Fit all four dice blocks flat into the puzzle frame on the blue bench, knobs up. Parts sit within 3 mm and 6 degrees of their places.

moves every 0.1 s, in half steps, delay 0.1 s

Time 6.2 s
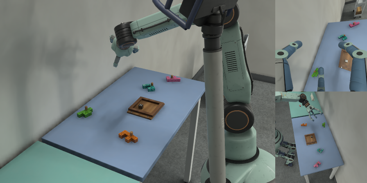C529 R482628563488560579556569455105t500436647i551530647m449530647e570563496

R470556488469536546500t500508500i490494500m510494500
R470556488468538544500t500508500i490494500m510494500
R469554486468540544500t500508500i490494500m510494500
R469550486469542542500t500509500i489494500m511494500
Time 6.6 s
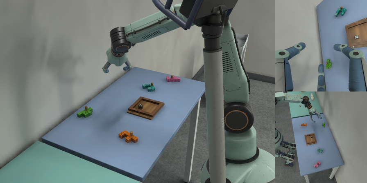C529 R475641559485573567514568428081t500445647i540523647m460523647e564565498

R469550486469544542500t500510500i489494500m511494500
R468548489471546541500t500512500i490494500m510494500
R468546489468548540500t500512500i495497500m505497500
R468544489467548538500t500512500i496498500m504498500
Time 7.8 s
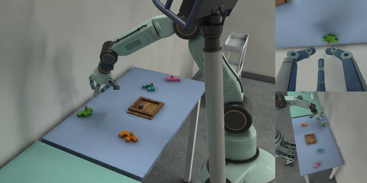C529 R453671552469589533408480466034t500473646i521512646m479512646e546575506

R470532501467554529500i501501500m499501500
R471528505469554528500
R472528507468556526500
R475526508469552524500
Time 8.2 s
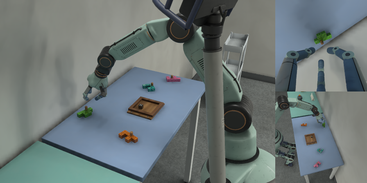C529 R446677553462589526410458513038t500473647i523514647m477513647e541579509

R477522507473544522500
R483516506479534517500
R489510505487522511500
R495506503494510505500
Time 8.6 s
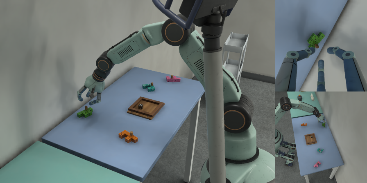C529 R441682554456587522429451551038t500473647i523514647m477514647e538583511

hold
hold
R499510503496500491500t500505500i496497500m504497500
R495520504490500478500
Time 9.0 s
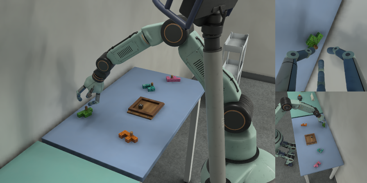C529 R440683555455587522433451556038t500473647i523514647m477514647e537584512

R491524509483500466500t500505500
R489524510478500455500t500502499i498499499m502499499
R490526507476500451500t500505498i494497497m506497497
R493528503478500455500t500502499i497499499m503499499
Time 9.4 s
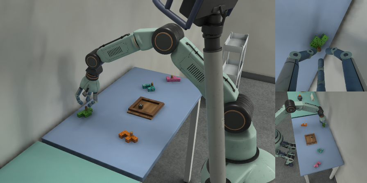C529 R440688556478597510424476560029t500478647i520511646m480511646e527595516

R497526504489500472500t500505499i494497498m506497498
R501522502497500488500t500502501i499500502m501500502
R502512499t500502501i499499502m501499502
Rt500502501i499499502m501499502
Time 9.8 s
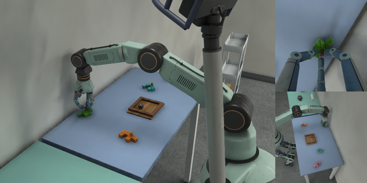C529 R439694556500600500421500561018t500482645i515509645m485509645e517614520

Rt500504501i497498501m503498501
Rt500504500i496497500m505497500
Rt500505500i495497500m505497500
Rt500505500i495497500m505497500
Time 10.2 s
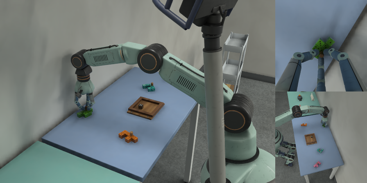C529 R439694556500600500421500561014t500486647i513508647m487507647e517614520

Rt500505500i499500499m501500499
Rt500502498i495497497m505497497
Rt500506496i489494494m511494494
Rt500509494i484491491m516491491
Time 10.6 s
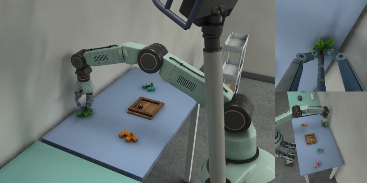C529 R439694556500600500421500561010t500489647i512507647m488507647e517614520

hold
R500498500t500510495
R500492500
R500482500
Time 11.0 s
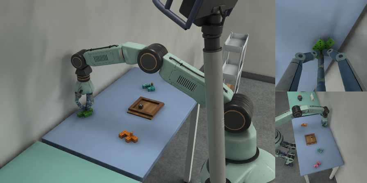C529 R439694556500600500421500561007t500489646i511506647m489505647e517614520

R500470500
R500460500
R500460500
R500468500
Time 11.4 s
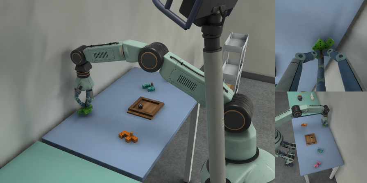C529 R439688556500600500421500561007t500489646i511506647m489505647e517613519

R500482500
R500494500
hold
hold
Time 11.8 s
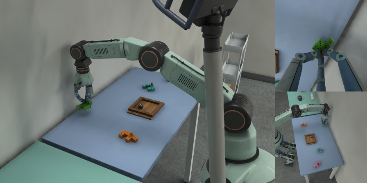C529 R439684556500600500421500561007t500489646i511506647m489505647e518612519

R525498506500512500500
R555494513500524500500
R581490521501536502500
R596494525500544500500
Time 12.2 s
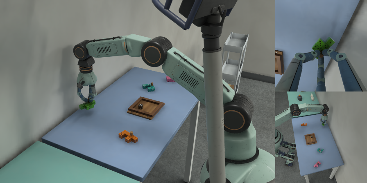C529 R445683557500600500427500568007t500489646i511506647m489505647e522605519

R603496526500546500500
R603498526500546500500
R606500526500546500500
R606500526500546500500
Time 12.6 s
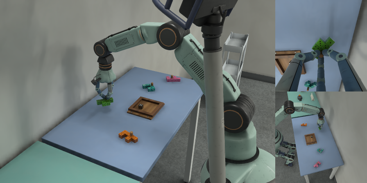C529 R467682563499600501454499589007t500489646i511506647m489505647e537588520

R605500525500546500500
R603502526499548498500
R603502526499548498500
R602502526500546500500
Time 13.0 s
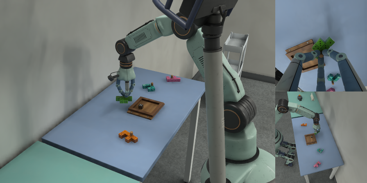C529 R491683569499600501489499599007t500489646i511506647m489505647e550579519

R602504526500544500500
R594510524500542500500
R566518517499530498500
R538522510499516498500
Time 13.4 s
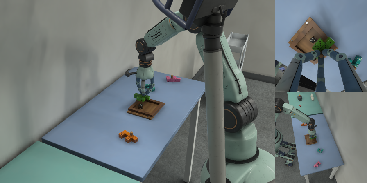C529 R513684574498600501523499597007t500489646i511506647m489505647e560573518

R515516504
R503504501502502499500
hold
hold
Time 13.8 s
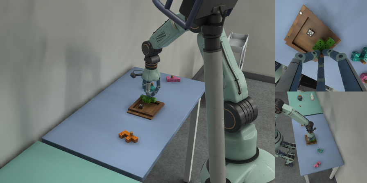C529 R518687576499600501531499595007t500489646i511506647m489505647e561573519

R500500500
R501504497
R501510497m515494491
R499512498
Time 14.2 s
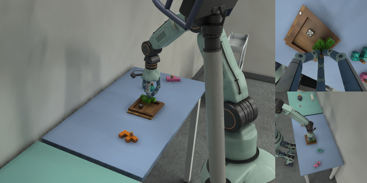C529 R518687576499600502531499595007t500489646i511506647m489505647e561573519

R500510500
R501510502
R501510502
R499510503500502500500
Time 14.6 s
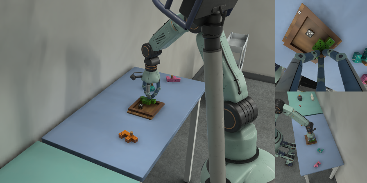C529 R518690576499600502531499595007t500489646i511506647m490506646e560574520

R501510502
R500510500
hold
hold
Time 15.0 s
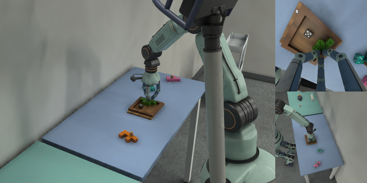C529 R518692576499600502532499595007t500489646i511506647m490506646e559575521

hold
Rt500506497i491496495m509496495
Rt500501499i498499499m502499499
Rt500498500i502501500m499501500
Rt500496500i503502500m497502500
Rt500494500i505503500m495503500
Rt500494501i505503500m495503500
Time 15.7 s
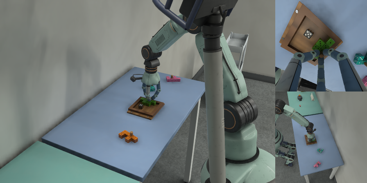C529 R518692576499600502532499595013t500486646i513507647m487507647e559575521

Ri503502500m497502500
Ri501501500
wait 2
R500478500t500498500i501501500m498501500
R501458506500502500500
